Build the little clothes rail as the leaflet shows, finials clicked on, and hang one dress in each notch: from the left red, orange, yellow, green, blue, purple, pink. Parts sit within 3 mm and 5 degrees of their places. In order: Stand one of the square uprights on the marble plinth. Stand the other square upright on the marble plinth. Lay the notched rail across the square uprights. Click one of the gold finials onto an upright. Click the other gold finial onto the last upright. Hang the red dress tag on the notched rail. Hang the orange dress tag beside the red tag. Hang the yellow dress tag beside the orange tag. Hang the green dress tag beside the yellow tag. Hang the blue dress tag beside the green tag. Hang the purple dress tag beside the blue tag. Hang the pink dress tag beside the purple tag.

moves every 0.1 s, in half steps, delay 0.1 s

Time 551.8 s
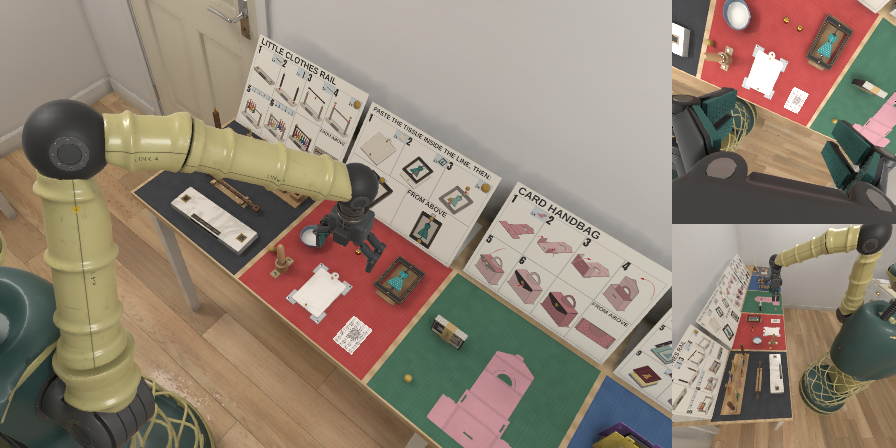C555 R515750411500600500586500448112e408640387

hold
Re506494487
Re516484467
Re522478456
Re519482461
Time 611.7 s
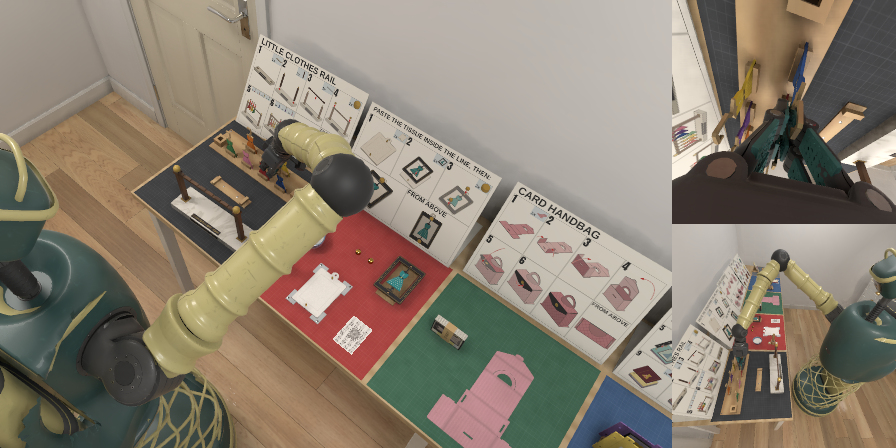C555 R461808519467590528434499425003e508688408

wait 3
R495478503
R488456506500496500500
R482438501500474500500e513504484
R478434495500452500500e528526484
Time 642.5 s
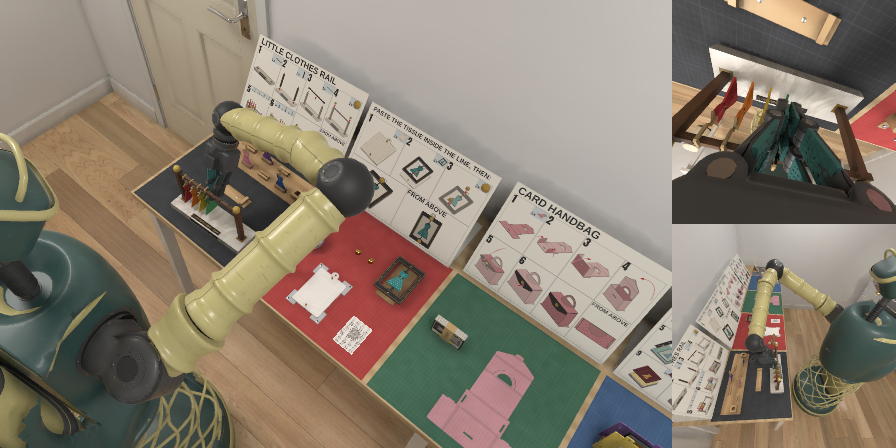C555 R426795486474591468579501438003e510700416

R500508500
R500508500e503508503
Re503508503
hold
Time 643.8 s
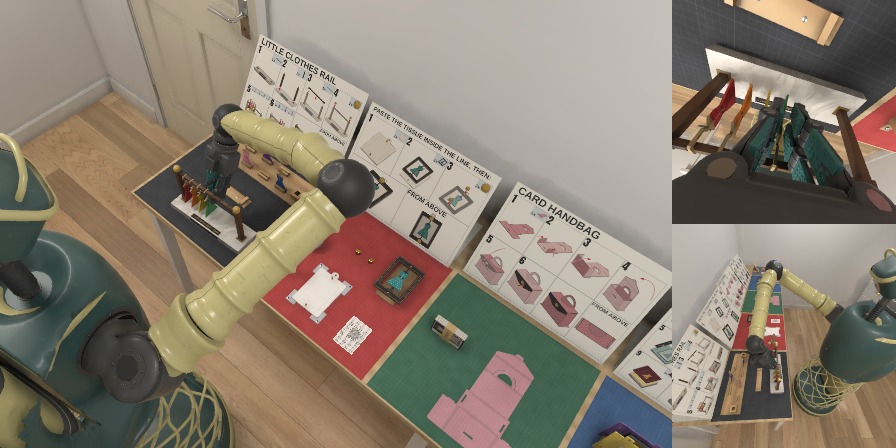C555 R427796487474591468579501438012e511701416

R529458528500510500500e503490487
R536466529500520500500e511494480
R544478525500536500500e517494470
R546490522500550500500e523494459
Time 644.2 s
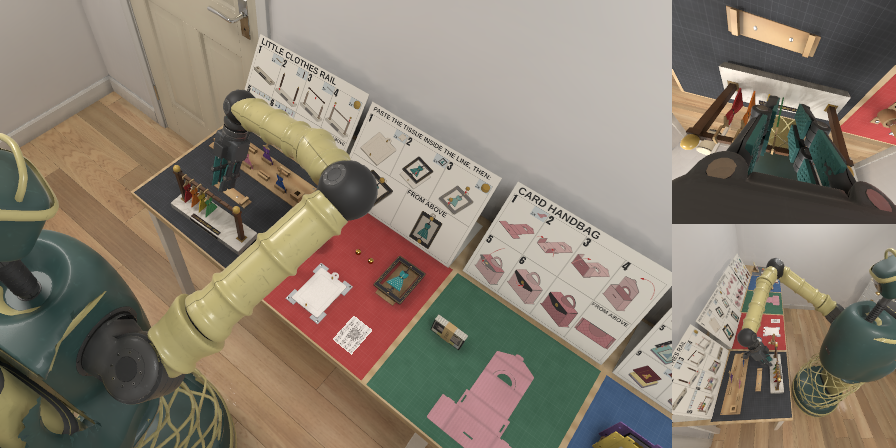C555 R435788493469591472568501426024e513699412

R551496520500556500500e526494452
R553498520500558500500e525492453
R553498520500558500500e523490452
R552498519500558500500e518488453
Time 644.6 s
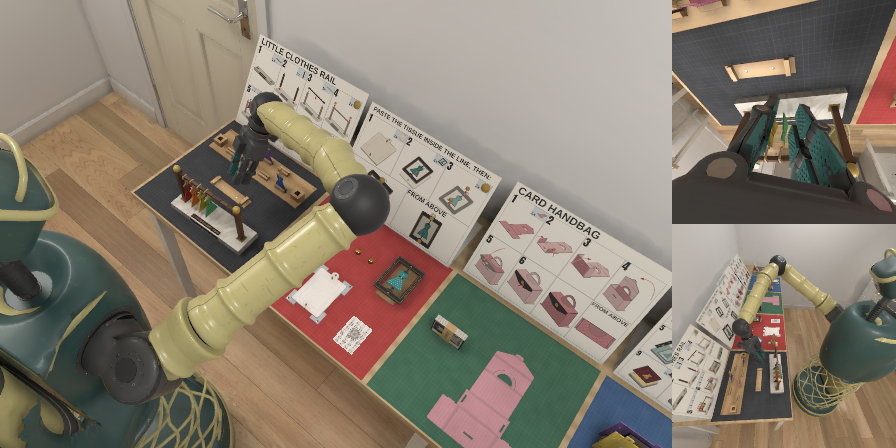C555 R447788498460591487530500405024e518697401

R552498519500558500500e514486454
R553498520501556498500e511484458
R553498520501556498500e507480459
R553500520500558500500e502476463
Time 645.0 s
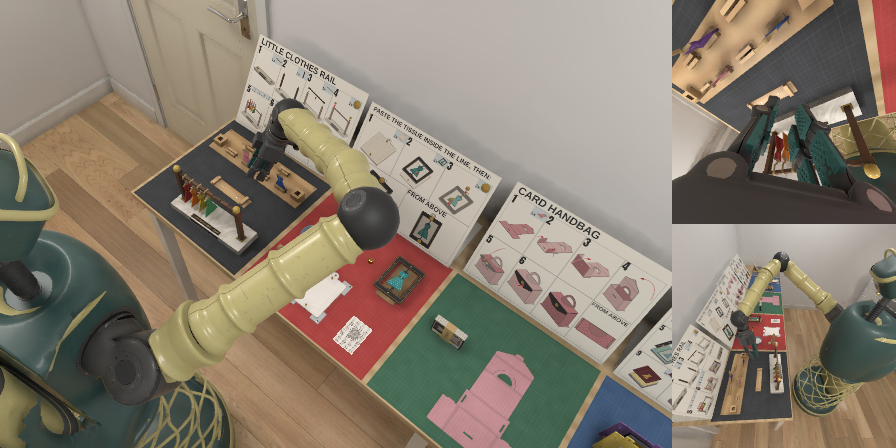C555 R460787503458590508481500402024e520694392

R553498520500558500500e498474468
R553498520501556498500e493468471
R551502520501556498500e486464479
R545504518501552498500e481464485
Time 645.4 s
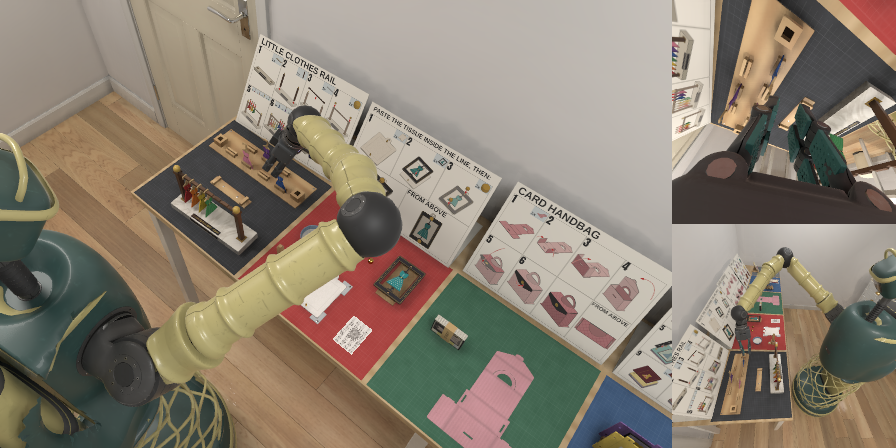C555 R471788506464590523446499416024e519687386

R530510511501532498500e487478494
R512514504
R503510503
R500504500500500500500
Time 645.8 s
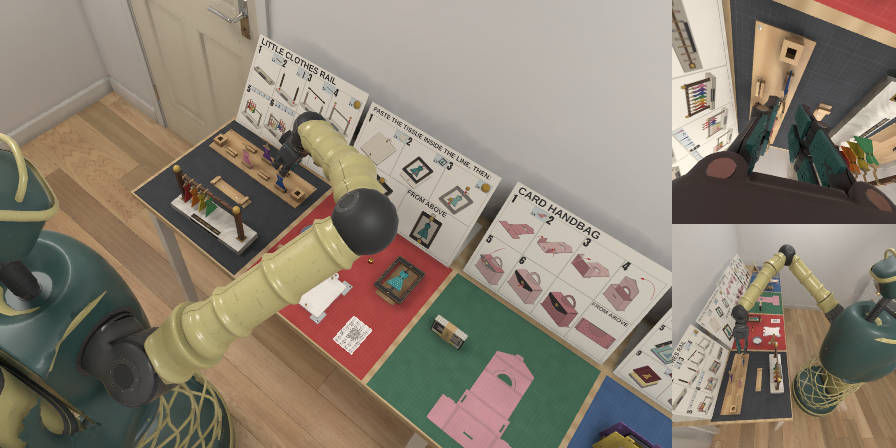C555 R475790508467590528434500425024e517685386

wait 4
R500500500
hold
hold
R500524500
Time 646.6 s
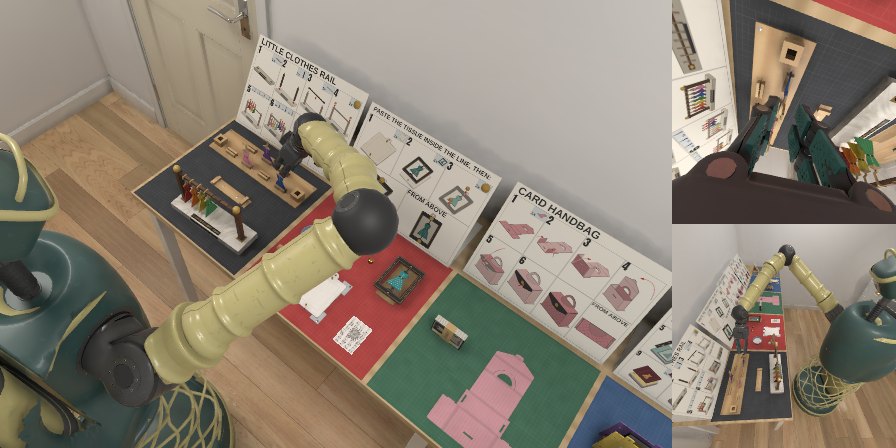C555 R475790508467590528434500425024e518685386

R500550500
R499566502e506524525
R500568500e507526526
R501552498e505522519
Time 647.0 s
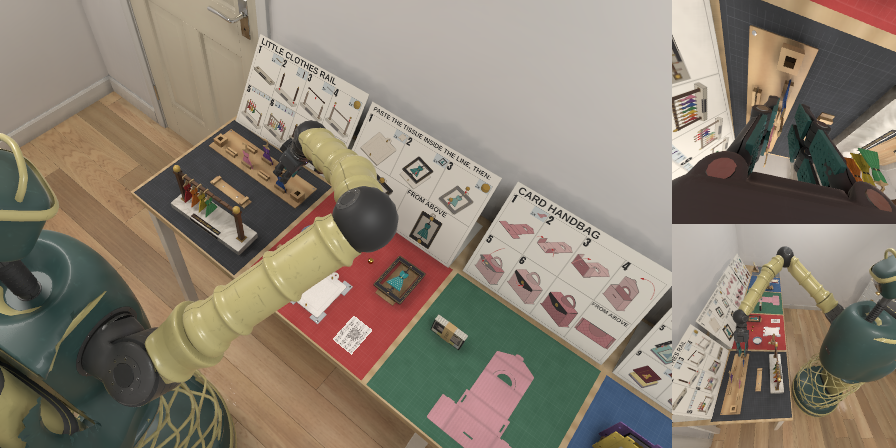C555 R475801508467590528434499425024e519690391

R498534499e503514513
R498516499e502508507
Re500502503
R500500500
